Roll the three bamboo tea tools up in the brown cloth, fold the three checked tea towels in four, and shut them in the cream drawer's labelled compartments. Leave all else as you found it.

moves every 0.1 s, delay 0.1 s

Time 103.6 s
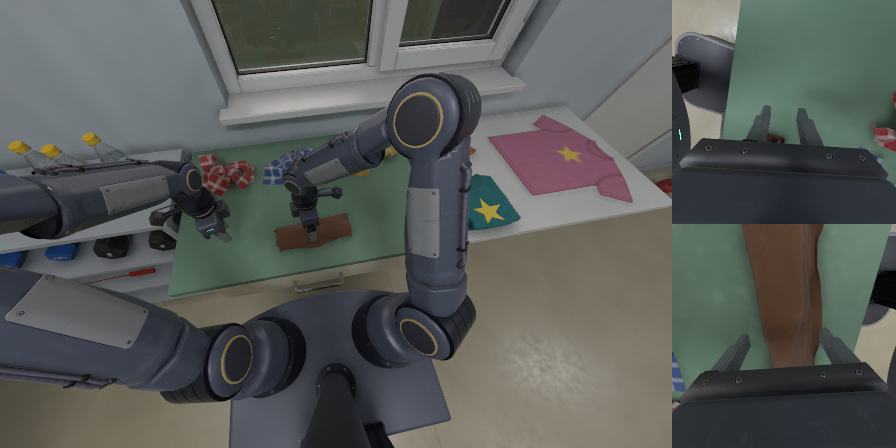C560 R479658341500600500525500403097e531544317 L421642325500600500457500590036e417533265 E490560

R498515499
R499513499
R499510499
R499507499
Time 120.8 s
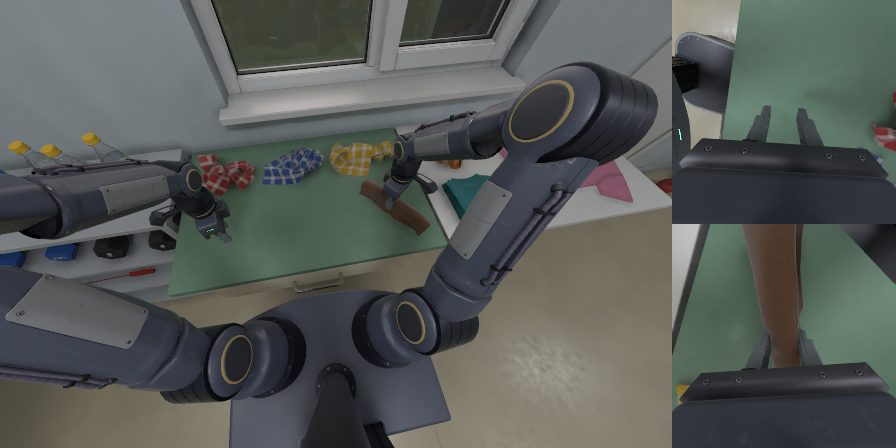C560 R547652360500600500434500425035e563538306 L421642325500600500457500590036e417533265 E490560

R533500507500517500500
R533500507500517499500
R532500507500517499500
R530500507501516500500
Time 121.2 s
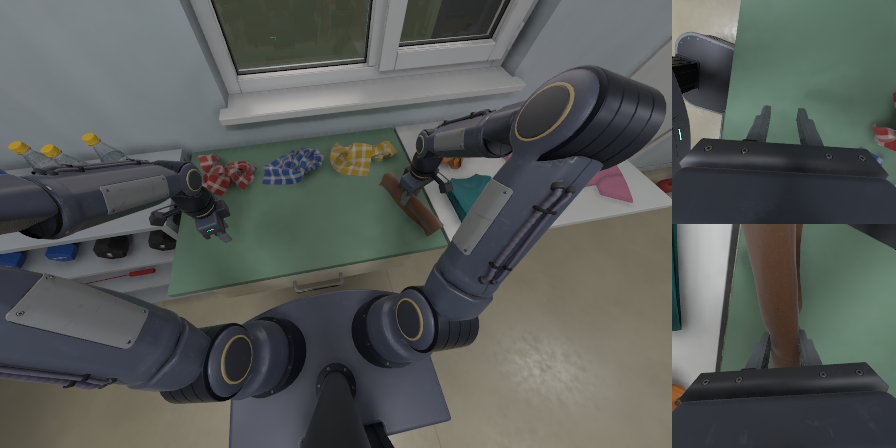C560 R561652364500600499417500444035e566539307 L421642325500600500457500590036e417533265 E490560

R528501506501515500500
R526501505500514500500
R524501504500513500500
R520501504500512500500
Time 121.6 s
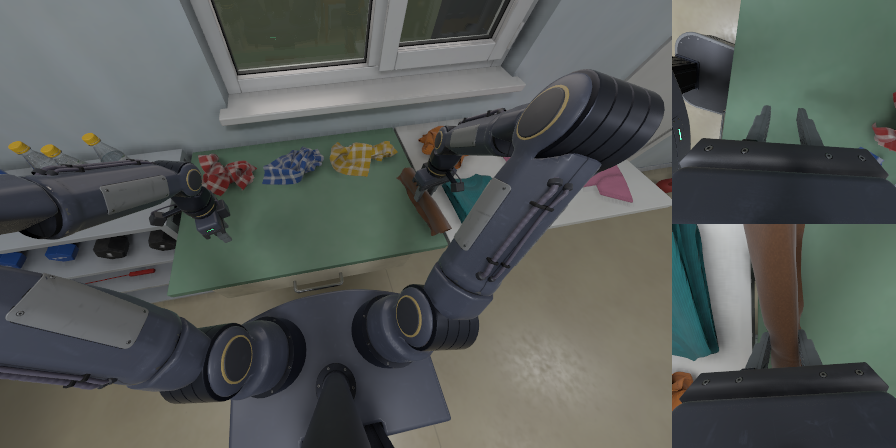C560 R573653366500600500407500464035e569541309 L421642325500600500457500590036e417533264 E490560

R517501503500510499500
R512502502500507499500
R508503500500505500500
R506505500501503500500
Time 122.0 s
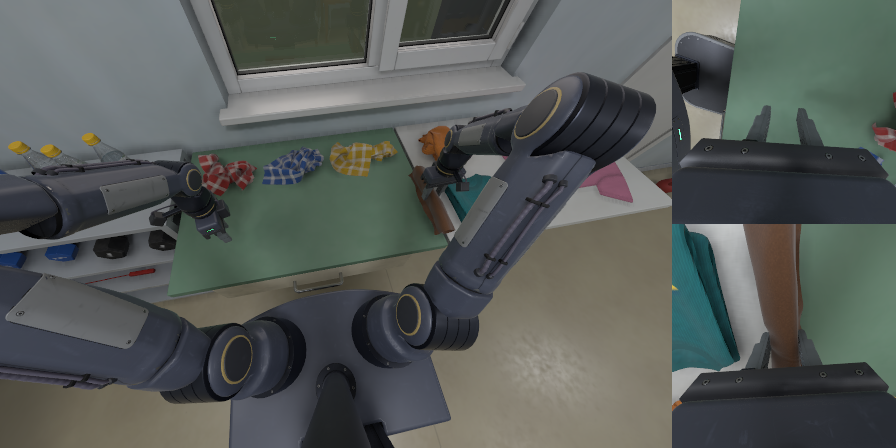C560 R580654368500600499403500477035e570542310 L421642325500600500457500590036e417533264 E490560

R505507501501503500500
R504509500
R503508500500502500500
R501507499
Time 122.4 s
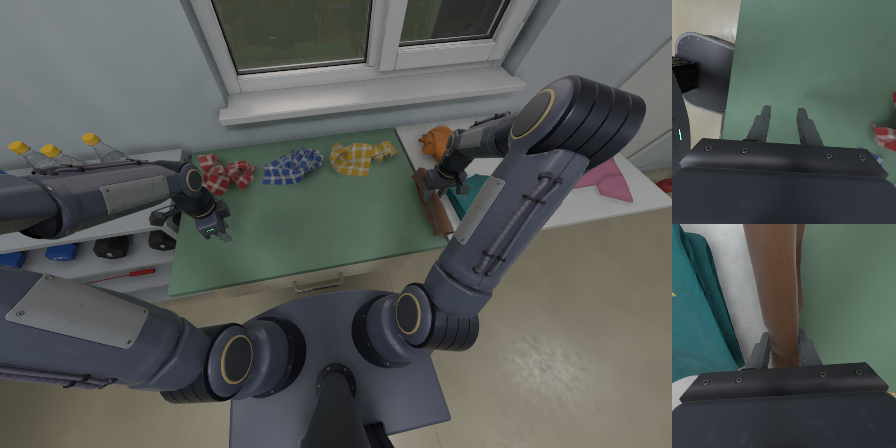C560 R582657368500600500402500481035e571544312 L421642325500600500457500590036e417533264 E490560

R499506499
R497505499
R495504499
R493504498
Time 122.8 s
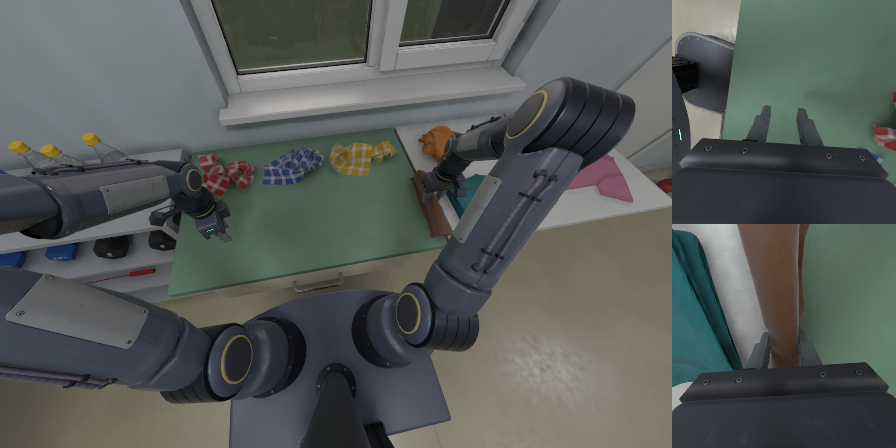C560 R581660368500600500402500482035e571545314 L421642325500600500457500590036e417533264 E490560

R491503497
R490503497
R490503497
R491503498
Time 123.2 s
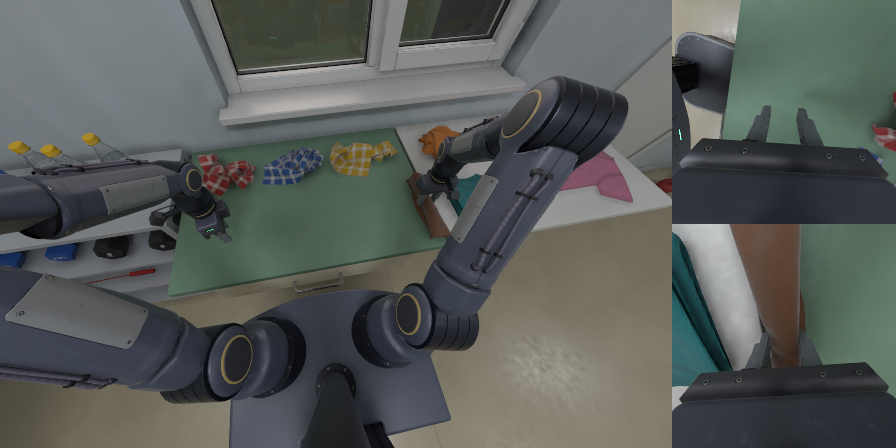C560 R578662367500600500402500482035e570545315 L421642325500600500457500590036e417533264 E490560

R491502498
R490502497
R490502497
R490502498
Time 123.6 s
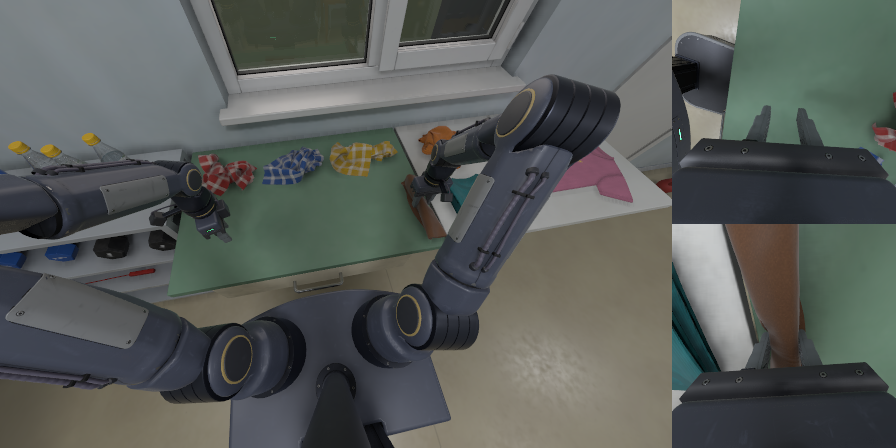C560 R573664367500600500402500481035e568545316 L421642325500600500457500590036e417533264 E490560

R490501498
R491501497
R493501497
R495500498
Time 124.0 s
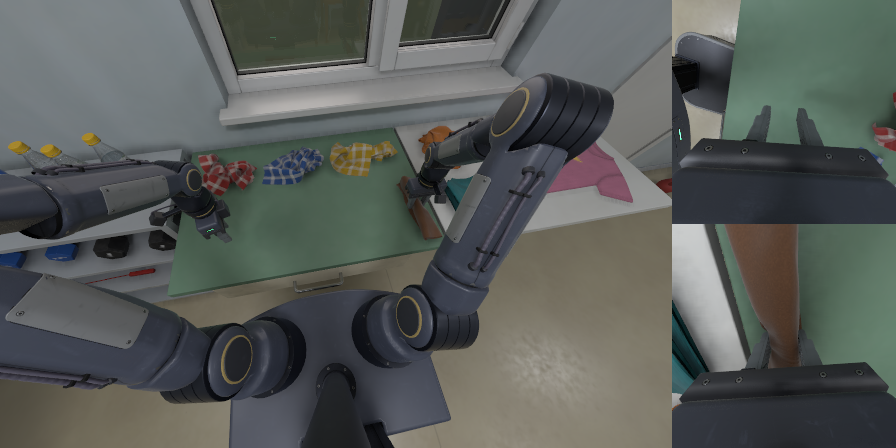C560 R569665366500600500402500481035e566545316 L421642325500600500457500590036e417533264 E490560

R497500499
hold
hold
hold
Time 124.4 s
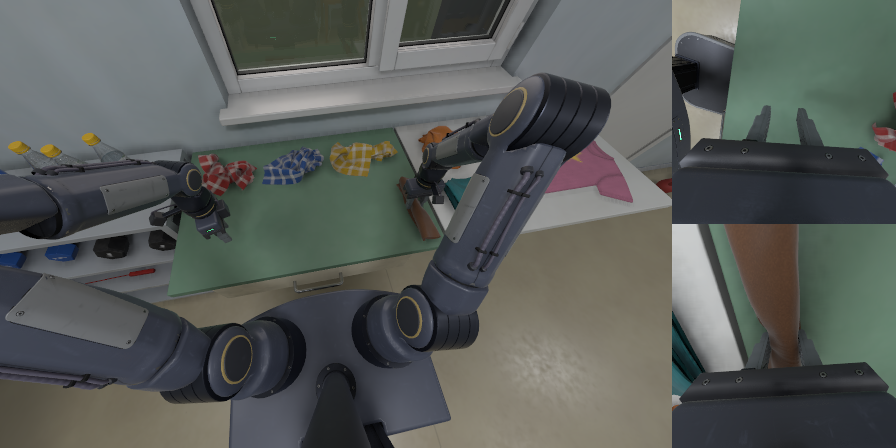C560 R568665366500600500402500481035e566545317 L421642325500600500457500590036e417533264 E490560

hold
hold
hold
hold
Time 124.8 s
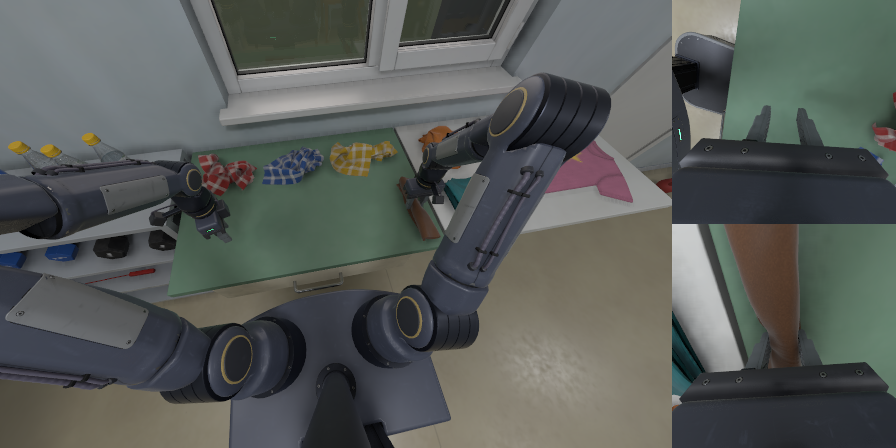C560 R568665366500600500402500481035e566545317 L421642325500600500457500590036e417533264 E490560

hold
hold
hold
hold
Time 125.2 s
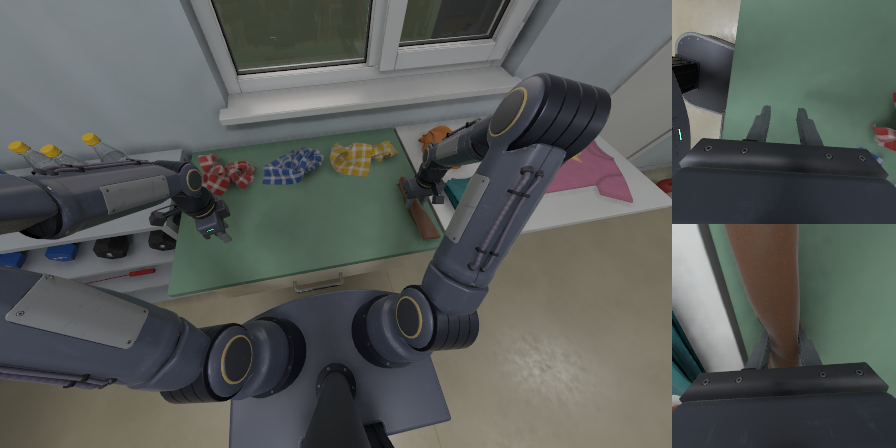C560 R568665366500600500402500481035e566545317 L421642325500600500457500590036e417533264 E490560

hold
hold
hold
hold
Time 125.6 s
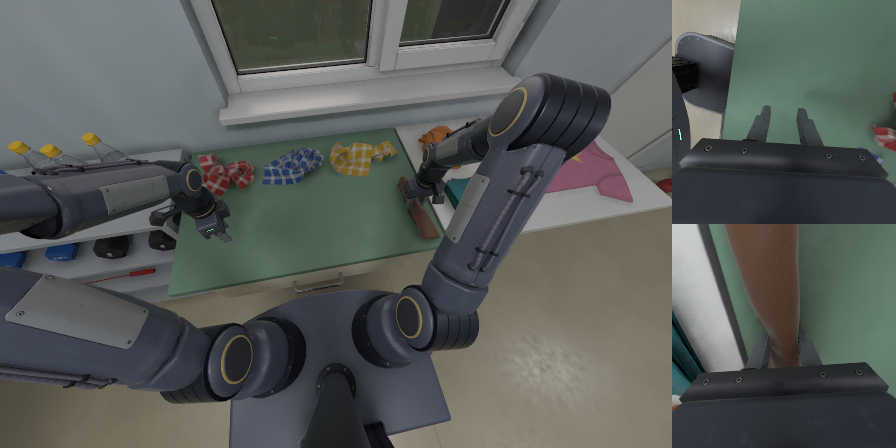C560 R568665366500600500402500481035e566545317 L421642325500600500457500590036e417533264 E490560

hold
hold
hold
hold
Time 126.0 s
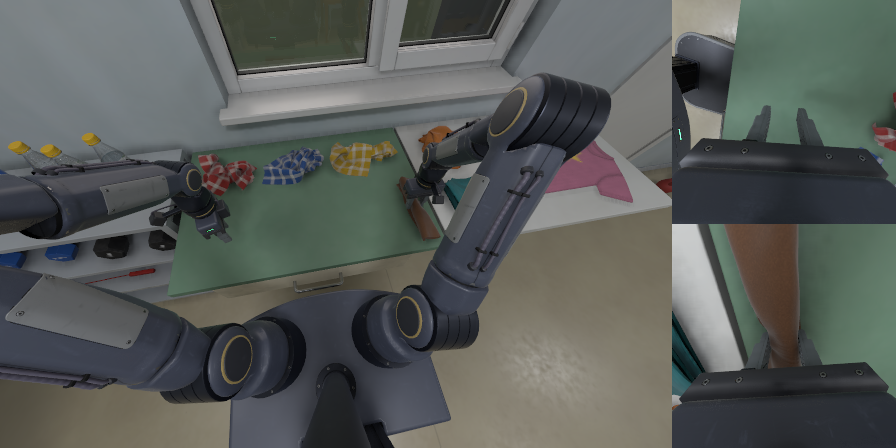C560 R568665366500600500402500481035e566545317 L421642325500600500457500590036e417533264 E490560

hold
hold
hold
hold
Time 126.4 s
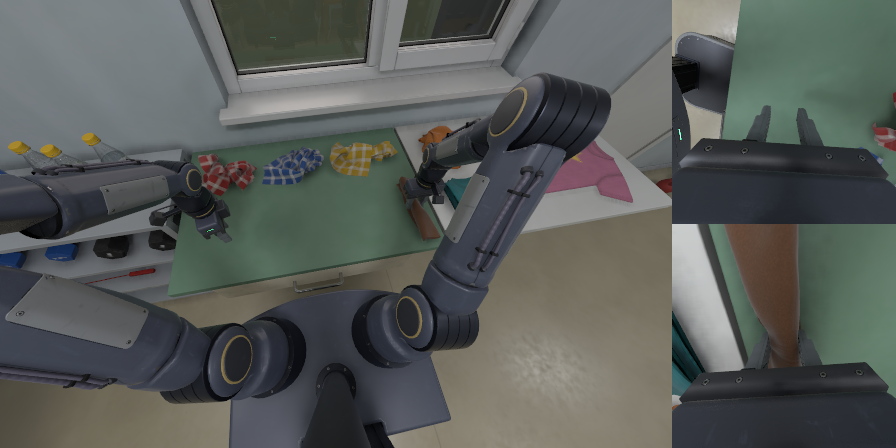C560 R568665366500600500402500481035e566545317 L421642325500600500457500590036e417533264 E490560

hold
hold
hold
hold
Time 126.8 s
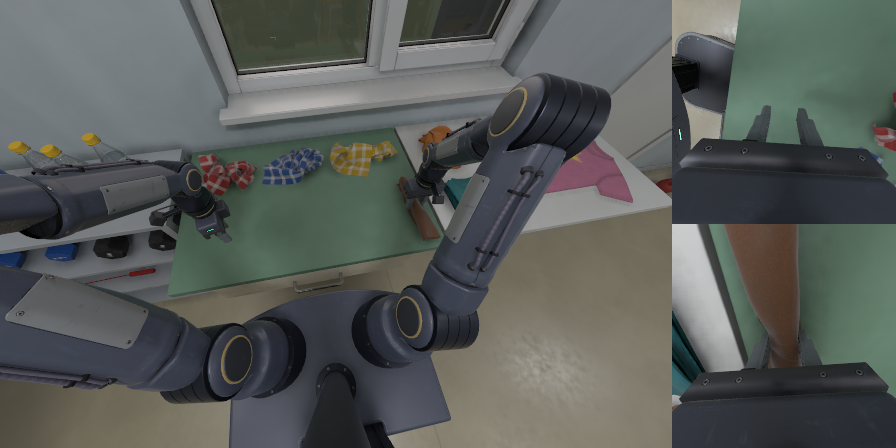C560 R568665366500600500402500481035e566545317 L421642325500600500457500590036e417533264 E490560

hold
hold
hold
hold
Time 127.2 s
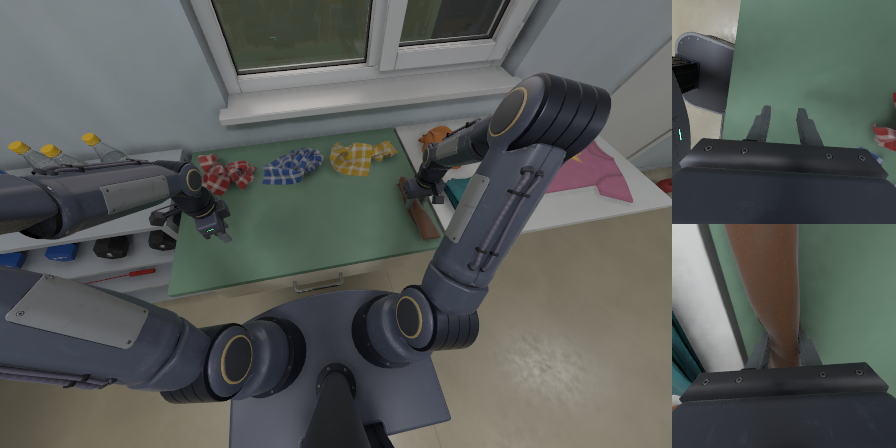C560 R568665366500600500402500481035e566545317 L421642325500600500457500590036e417533264 E490560

hold
hold
hold
hold
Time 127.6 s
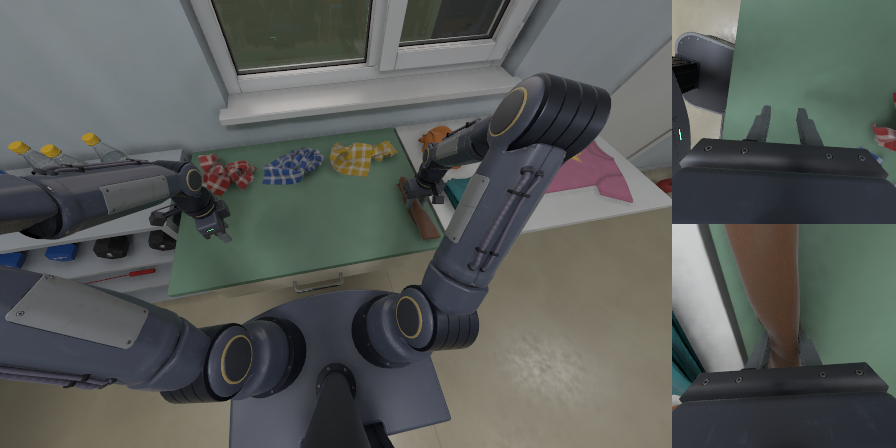C560 R568665366500600500402500481035e566545317 L421642325500600500457500590036e417533264 E490560

hold
hold
hold
hold
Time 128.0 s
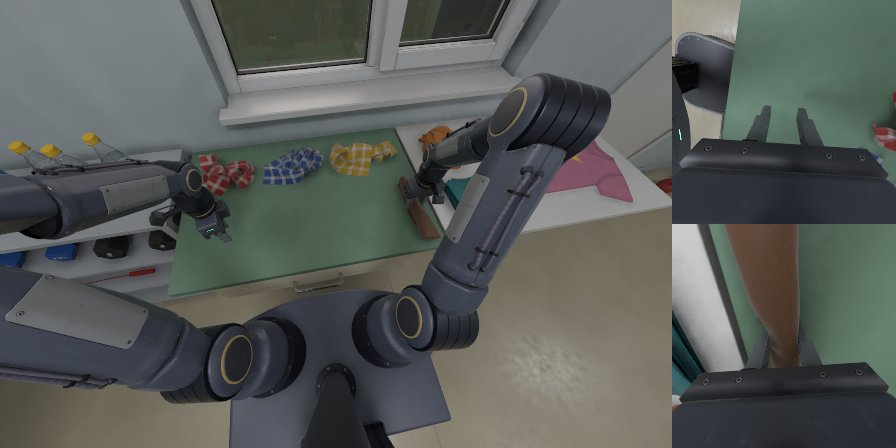C560 R568665366500600500402500481035e566545317 L421642325500600500457500590036e417533264 E490560

hold
hold
hold
hold
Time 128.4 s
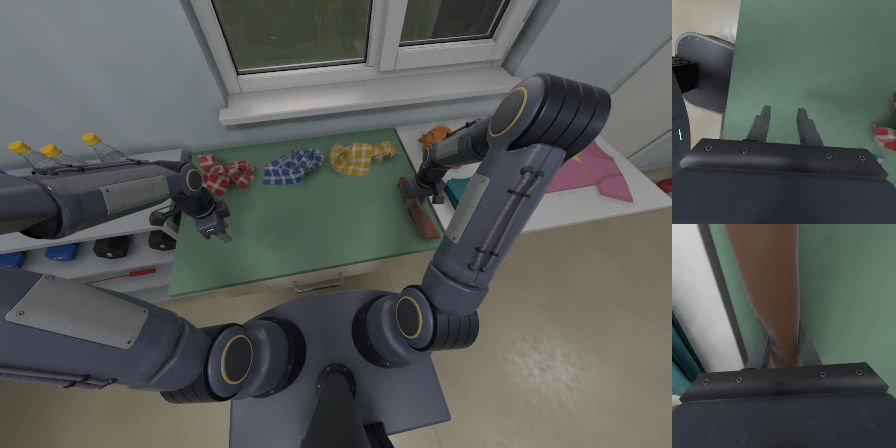C560 R568665366500600500402500481035e566545317 L421642325500600500457500590036e417533264 E490560

hold
R499496499
R498492499500499500500
R498489499500498500500
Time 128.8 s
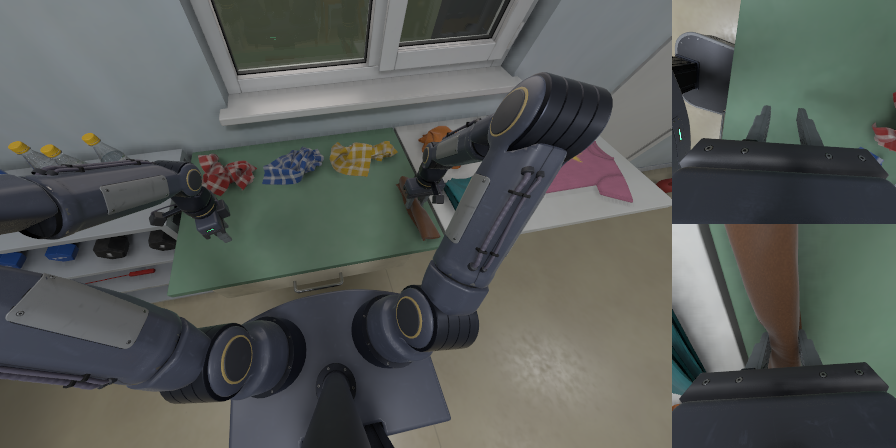C560 R568664366500600500402500481035e566545316 L421642325500600500457500590036e417533264 E490560

R497487499500498500500
R496485499500497500497
R495485498500496500500
R495488498500496500500
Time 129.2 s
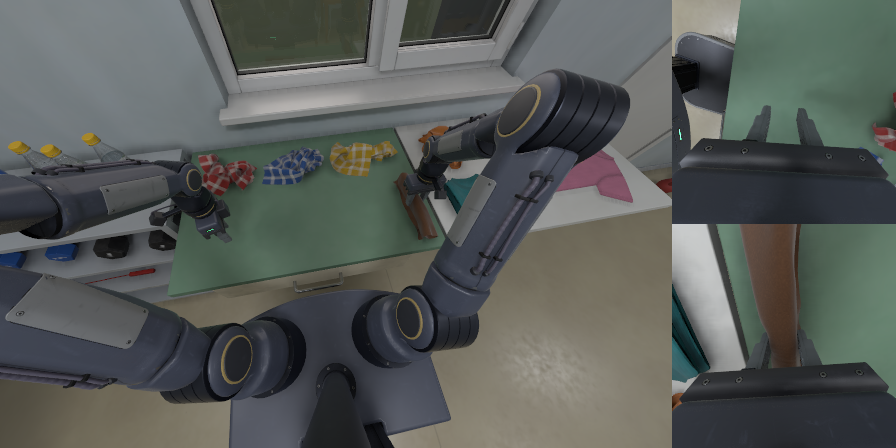C560 R567658366500600500403500477035e565542313 L421642325500600500457500590036e417533264 E490560

R494491498500496500500
R492492498500495500500
R488494497500493500500
R483495497500491500500
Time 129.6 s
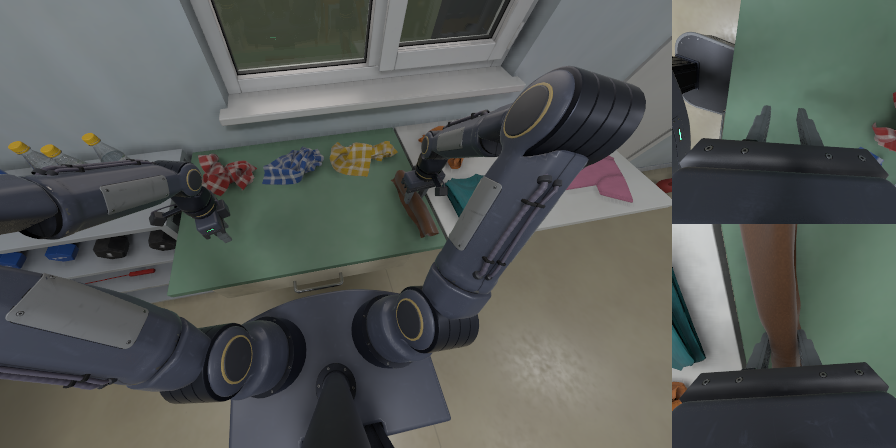C560 R564655365500600500405500470035e565540310 L421642325500600500457500590036e417533264 E490560

R478496497500489500500
R473496496500486500500
R470496495500485500500
R466496495500483500500
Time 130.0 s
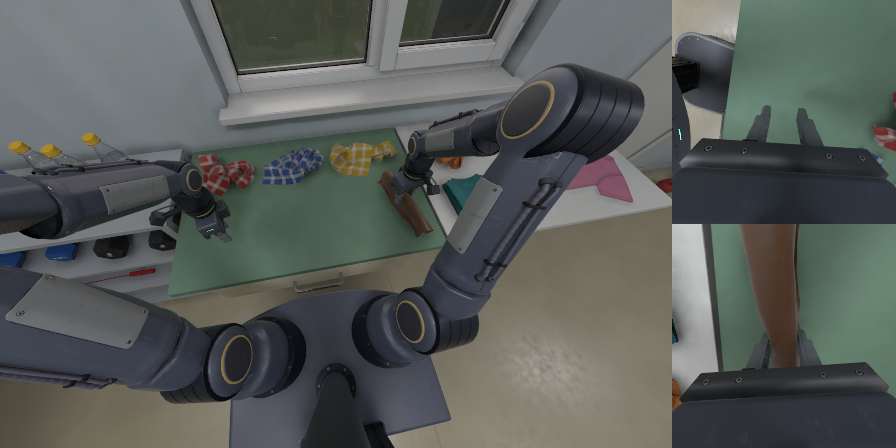C560 R553653364500600500412500453035e563539309 L421642325500600500457500590036e417533265 E490560

R465497495500483500500
R463497495500482500500
R462497495500482501500
R462497495500482501500
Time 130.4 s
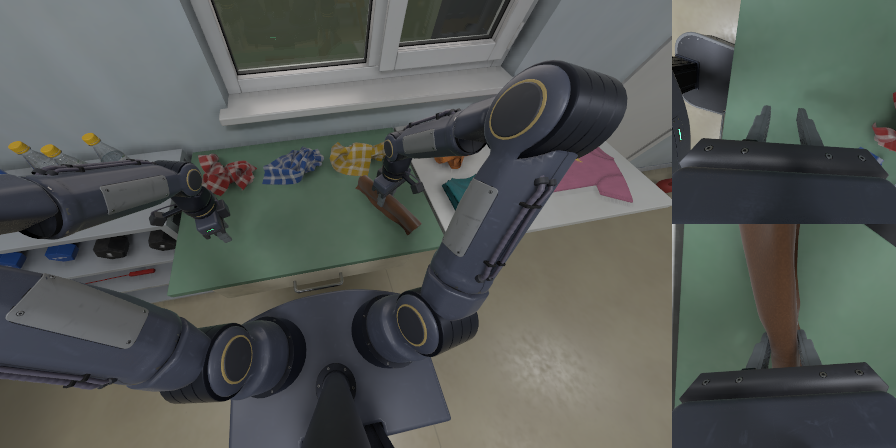C560 R538652362501600500427500432035e559539309 L421642325500600500457500590036e417533265 E490560

R463498495500483500500
R465498495500484500500
R468499495500485500500
R468499495500485501500
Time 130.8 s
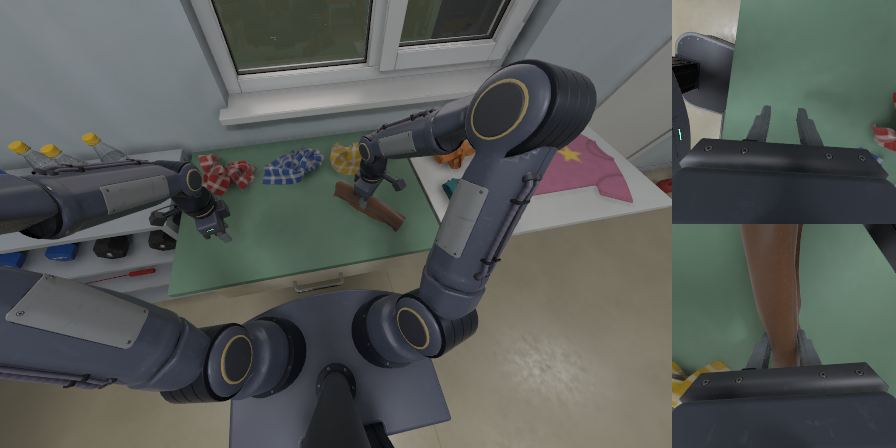C560 R522651360500600500446500416034e554539311 L421642325500600500457500590036e417533264 E490560

R469500495500485501500
R468500495501485500500
R467501495501485500500
R466502495500484500500
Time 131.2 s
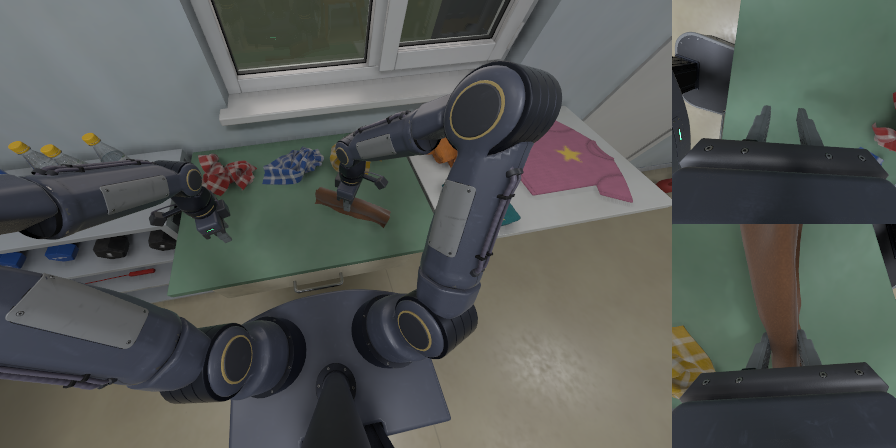C560 R508652358500600500467500406034e548540314 L421642325500600500457500590036e417533264 E490560

R467502495500484500500e480506508
R467502495500485501500e479506507
R467503495500486501500e481507507
R470503495500487500500
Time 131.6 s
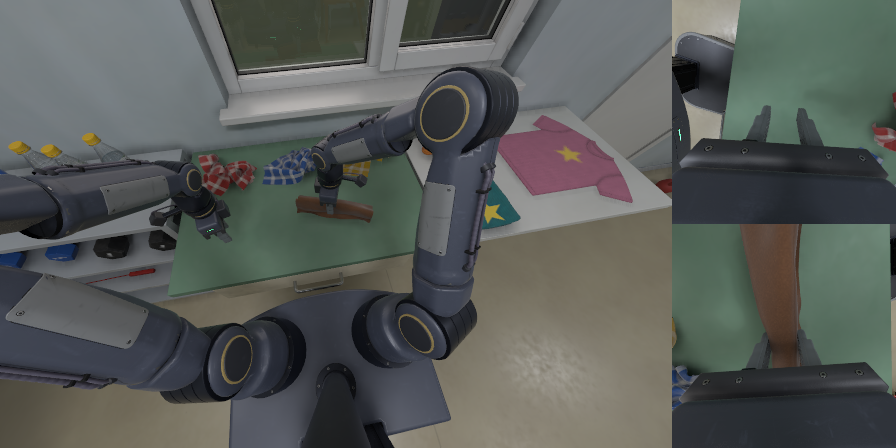C560 R493653356500600500490500401034e540543317 L421642325500600500457500590036e417533265 E490560

R472503496500487500500
R475504496500488500500
R480504497500491500500
R483504499501493501500
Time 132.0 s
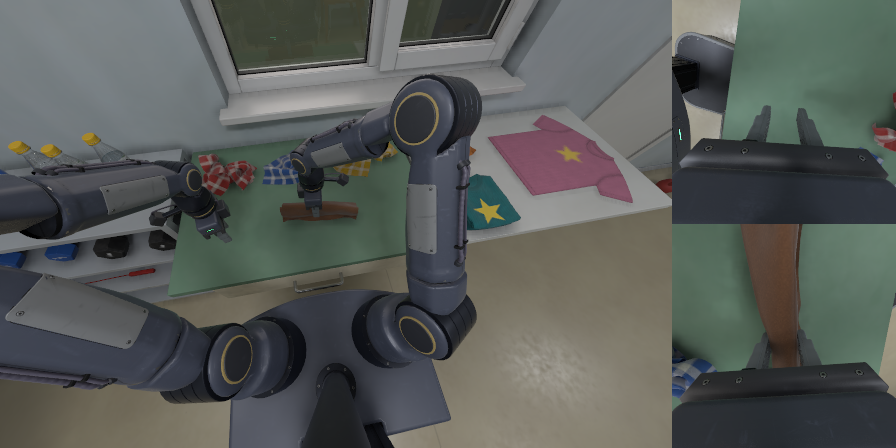C560 R482655354501600500508500400034e532546320 L421642325500600500457500590036e417533264 E490560

R487504500501494501500
R491505501500496500500
R493506502500497500500
R495508503
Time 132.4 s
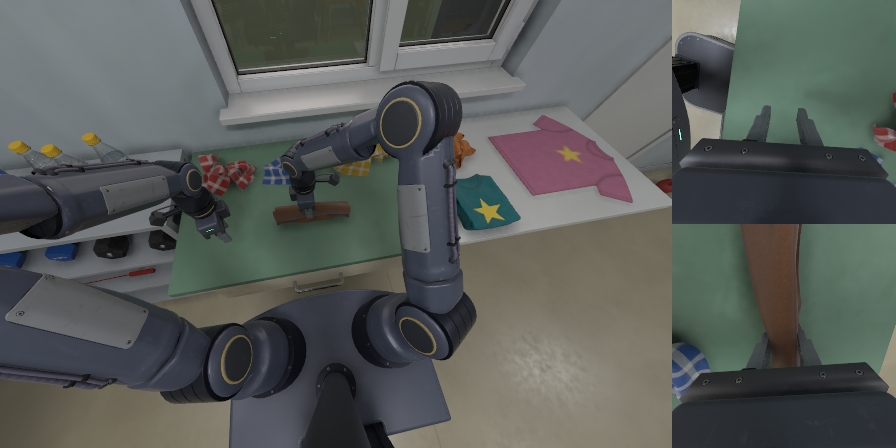C560 R476658354500600500516500401034e528549322 L421642325500600500457500590036e417533264 E490560

R496509504500499500500
R497508505500499500500
R497507506
R498505507
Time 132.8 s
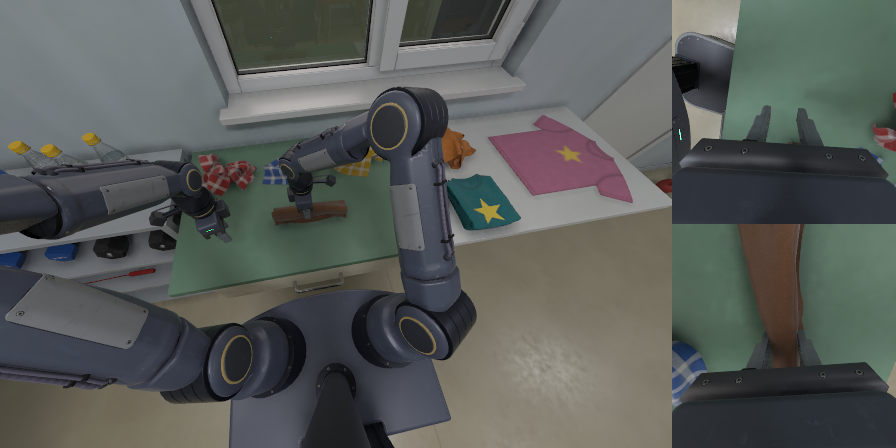C560 R474661357500600500518500402034e526552324 L421642325500600500457500590036e417533264 E490560

R499504508
R500504509
R500504510
R499503510
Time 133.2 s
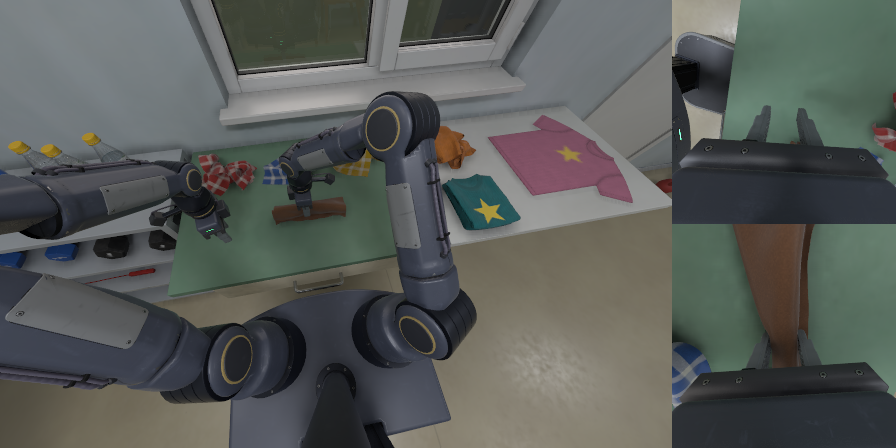C560 R473664361500600500518500402034e524555327 L421642325500600500457500590036e417533264 E490560

R499502508
R499502506
R499502504
R500502502
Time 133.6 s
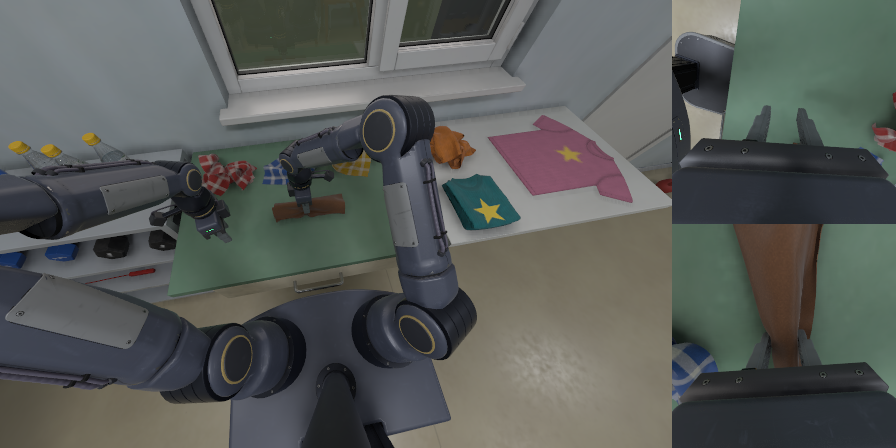C560 R473665364500600500518500402035e524557329 L421642325500600500457500590036e417533265 E490560

hold
hold
hold
hold
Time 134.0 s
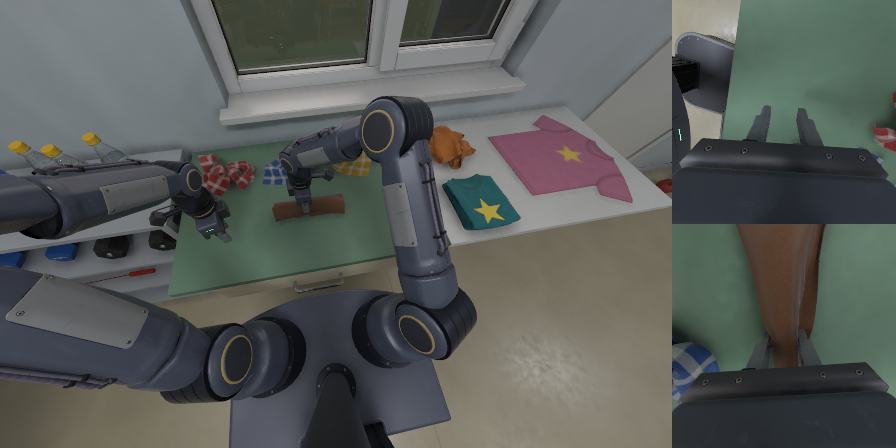C560 R472665365500600500518500402035e523558329 L421642325500600500457500590036e417533265 E490560

R501501499500500500518
hold
hold
hold
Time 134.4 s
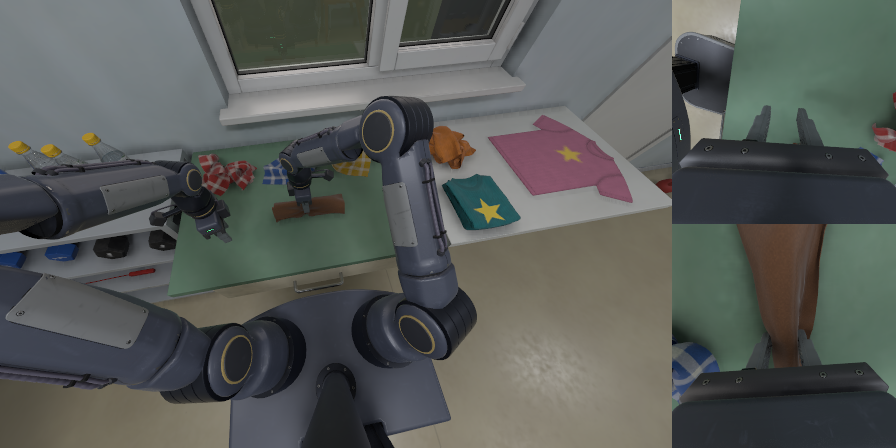C560 R472665365500600500518500402035e523558329 L421642325500600500457500590036e417533265 E490560

hold
R501499499
R501499499500500500512
hold
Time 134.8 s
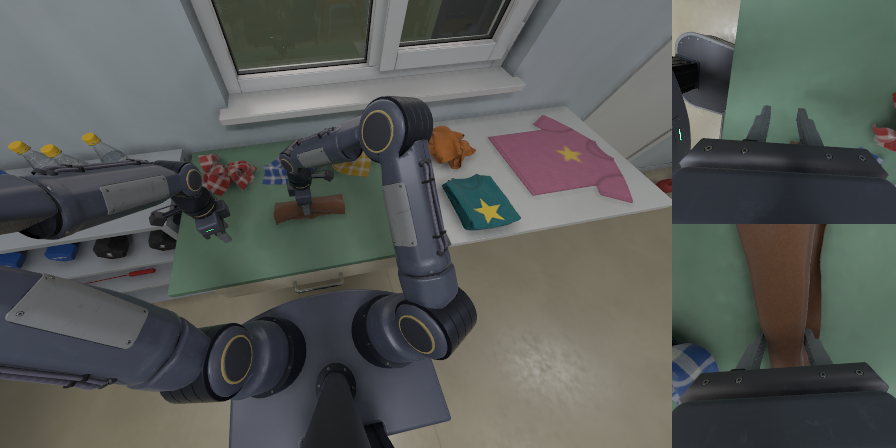C560 R473665365500600500518500402059e523558329 L421642325500600500457500590036e417533264 E490560

R501498499
R501495499
R501491499
R501486499
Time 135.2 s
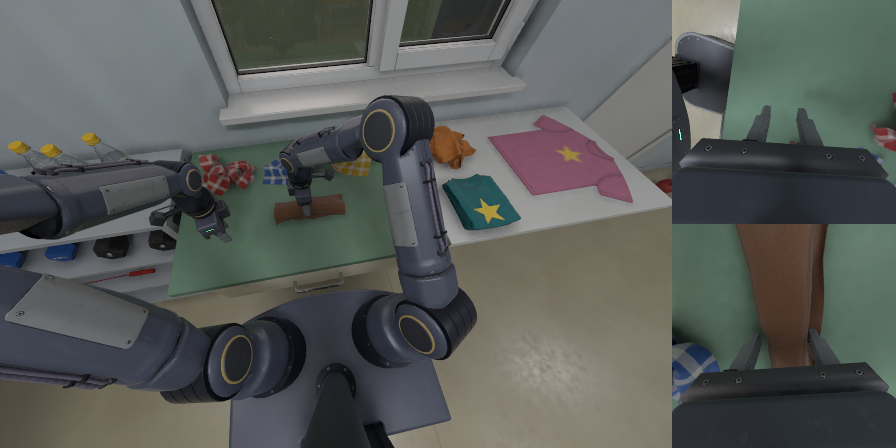C560 R473664365500600500518500402065e524558329 L421642325500600500457500590036e417533264 E490560

R502482499
R503479499 L503500501500501500500
R504478499 L505501503
R504482498 L509502506500502500500
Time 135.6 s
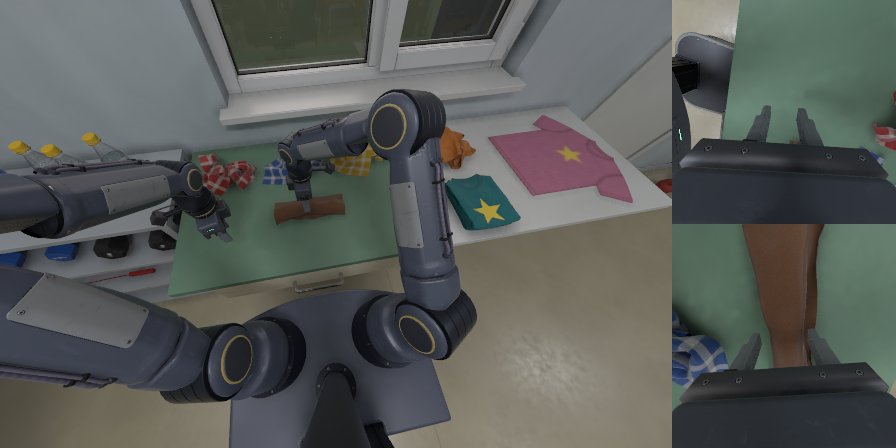C560 R474656364500600500518500402065e526554327 L422642325500600500458500591036e417533265 E490560

R505487498 L512502509500504500500
R508491497 L516503512500505500500
R512495497500500500497 L518505513500505500500
R518496495 L520505515501505500500
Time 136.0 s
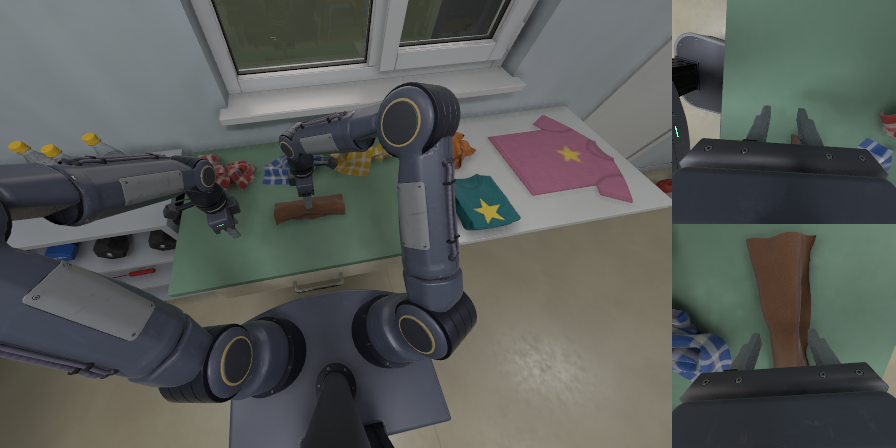C560 R476651364500600500518500402065e529551324 L427643330500600499463501593036e418534270 E490560

R524497493 L521505516501506500500
R528497492500500500497 L522505516500506500500
R529497491 L522505517500506500500
R531497490500500500497 L521506516500506500500
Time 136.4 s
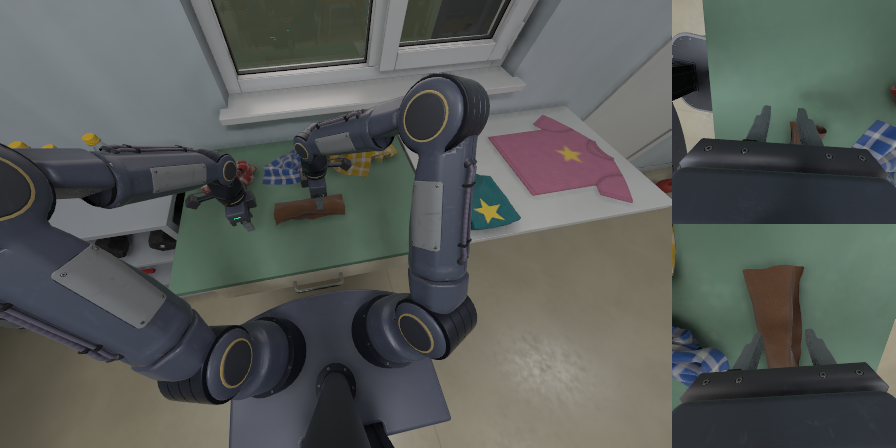C560 R486650361500600500518500402059e536547322 L436646337500600499471501596036e420536278 E490560

R530498491 L519505515501506500500
R528498491500500500497 L517504513501505500500
R524498492 L515503511500504500500
R519499494499500499497 L511503508500503500500
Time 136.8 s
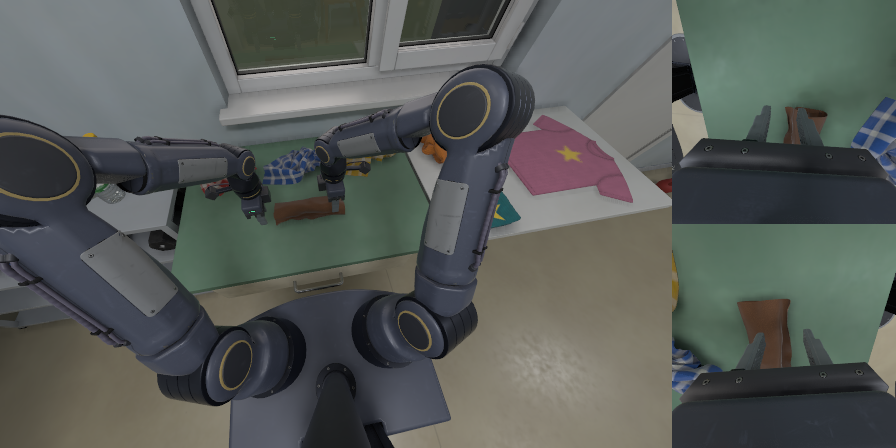C560 R499649357500600501518501402053e545543317 L444648343500600500479500598036e423539286 E490560

R513499496 L507502505500502500500
R506499497500500500497 L504500502
hold
R500499499500500500497
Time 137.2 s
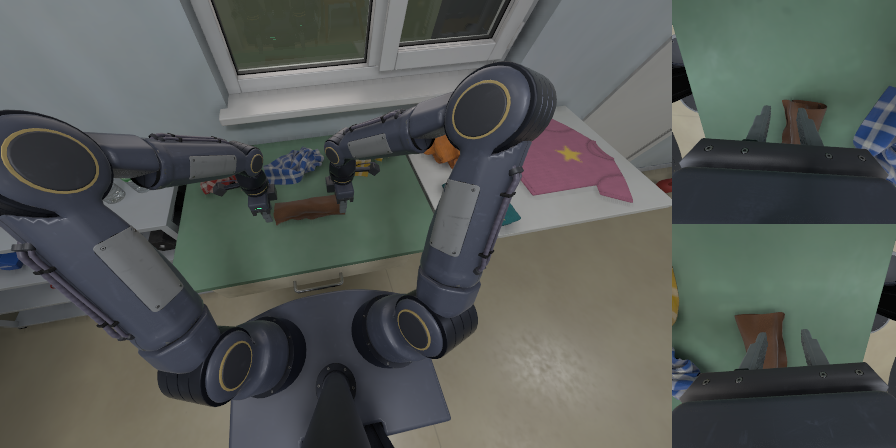C560 R503649356500600500518500402047e549541315 L447649346500600499481500598036e425540290 E490560

hold
R500500499500500500497
hold
R500499499500500500497
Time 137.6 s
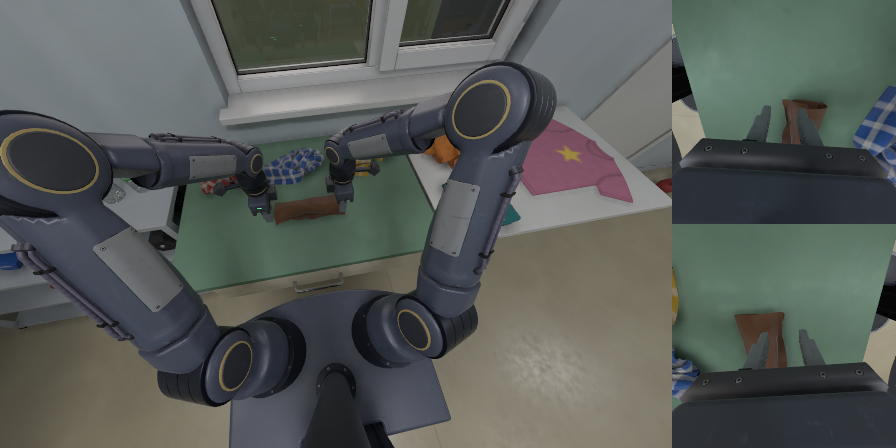C560 R503649356500600500518500402041e549541315 L447649346500600500481500598036e425540290 E490560

hold
R500500500501500500496 L500501500501501500500
R501504499 L502504500
R501508499501500500500 L503508499501500500496
